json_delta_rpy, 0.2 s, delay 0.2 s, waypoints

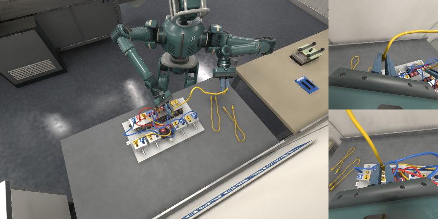R 592 -25 1100, 55 61 -56, 74 -67 0, 11. L 494 245 1225, 86 12 -49, 14 -99 1, 11. Base. Camera 1060 -34 1955, -50 -4 -87, -10 100 1

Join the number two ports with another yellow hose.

{"right": {"position": {"x": 6.6, "y": 36.1, "z": -86.3}, "rotation": {"roll": 0.0, "pitch": 0.0, "yaw": -0.1}, "grip": 0.00}, "left": {"position": {"x": 0.0, "y": 0.1, "z": 0.1}, "rotation": {"roll": -0.1, "pitch": 0.0, "yaw": 0.8}, "grip": 0.00}, "base": {"forward": -0.1, "left": -0.9, "turn_left": 0.1}}
